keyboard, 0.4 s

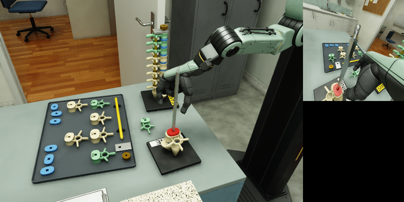R 70 499 642, -12 96 -26, -84 4 55, 45, tips 20 12 149, 20 99 150, 8 52 90, -13 48 80. Base. Camera 686, 0 60 80, 100 0 0

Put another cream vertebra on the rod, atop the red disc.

> a20 r26 w33 i7 q14 l1 thumb -1 -2 0 middle 0 1 1 ring 1 0 1
